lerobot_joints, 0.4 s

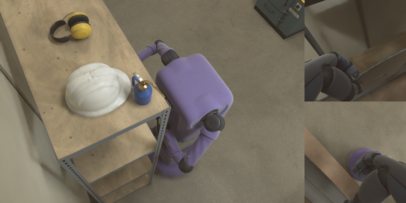R joints -27 50 24 138 -117 100 19, 276 -398 1040, 67 17 -72, -74 0 -68, 64, tips 17 0 106, 26 80 107, 7 80 107. L joints 53 25 -101 118 3 -74 113, 332 -7 952, 1 -37 -93, -100 2 -2, 0, tips 16 -33 105, 26 -46 106, 7 -46 106. Torso joints 492. Camera 702 576 2762, -26 -38 -89, -88 48 5
{"right_j1.pos": -27.0, "right_j2.pos": 49.7, "right_j3.pos": 24.0, "right_j4.pos": 137.5, "right_j5.pos": -117.2, "right_j6.pos": 100.0, "right_j7.pos": 18.7, "right_grip.pos": 78, "right_thumb_x.pos": 16.7, "right_thumb_y.pos": 0.4, "right_thumb_z.pos": 105.7, "right_index_x.pos": 26.3, "right_index_y.pos": 80.1, "right_index_z.pos": 106.7, "right_middle_x.pos": 7.2, "right_middle_y.pos": 80.1, "right_middle_z.pos": 106.7, "left_j1.pos": 52.7, "left_j2.pos": 25.1, "left_j3.pos": -101.1, "left_j4.pos": 118.4, "left_j5.pos": 3.1, "left_j6.pos": -74.2, "left_j7.pos": 113.2, "left_grip.pos": 0, "left_thumb_x.pos": 16.3, "left_thumb_y.pos": -33.3, "left_thumb_z.pos": 104.6, "left_index_x.pos": 26.3, "left_index_y.pos": -46.2, "left_index_z.pos": 106.2, "left_middle_x.pos": 7.2, "left_middle_y.pos": -46.2, "left_middle_z.pos": 106.2, "t1.pos": 491.7}

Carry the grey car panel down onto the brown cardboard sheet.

{"right_j1.pos": -22.8, "right_j2.pos": 50.2, "right_j3.pos": 15.5, "right_j4.pos": 132.5, "right_j5.pos": -120.8, "right_j6.pos": 96.7, "right_j7.pos": 18.2, "right_grip.pos": 64, "right_thumb_x.pos": 16.7, "right_thumb_y.pos": 7.1, "right_thumb_z.pos": 106.3, "right_index_x.pos": 26.3, "right_index_y.pos": 72.1, "right_index_z.pos": 106.8, "right_middle_x.pos": 7.2, "right_middle_y.pos": 72.1, "right_middle_z.pos": 106.8, "left_j1.pos": 52.8, "left_j2.pos": 25.1, "left_j3.pos": -100.8, "left_j4.pos": 118.1, "left_j5.pos": 4.4, "left_j6.pos": -73.8, "left_j7.pos": 113.2, "left_grip.pos": 1, "left_thumb_x.pos": 20.3, "left_thumb_y.pos": -67.3, "left_thumb_z.pos": 84.6, "left_index_x.pos": 26.3, "left_index_y.pos": -22.5, "left_index_z.pos": 90.3, "left_middle_x.pos": 7.2, "left_middle_y.pos": -32.5, "left_middle_z.pos": 99.5, "t1.pos": 491.7}
